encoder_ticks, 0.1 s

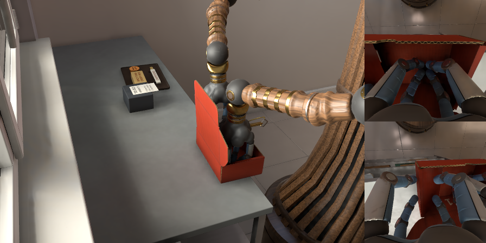R joints 48 61 -111 106 61 -68 21, 560 -82 858, 0 22 -98, 71 68 16, 65, tips 0 -42 179, 42 0 179, 0 42 178, -42 0 179. L joints 35 60 -111 96 56 -75 25, 579 67 811, 1 0 -100, -70 71 -1, 13, tips 0 16 178, 17 0 178, -2 -17 179, -17 -2 179. Torso joints 482. Base. Camera 1089 982 1675, -28 -78 -56, -94 33 0
2594,2741,782,3254,2741,1269,2286,65,0,-42,179,42,0,179,0,42,178,-42,0,179,2451,2728,787,3141,2685,1195,2338,13,0,16,178,17,0,178,-2,-17,179,-17,-2,179,482,0,0,2048

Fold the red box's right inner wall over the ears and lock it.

2533,2747,777,3233,2708,1214,2341,65,0,-42,178,42,0,179,0,42,179,-42,0,179,2449,2722,783,3131,2684,1201,2333,25,0,19,180,19,0,179,3,-26,183,-25,1,182,481,0,0,2048
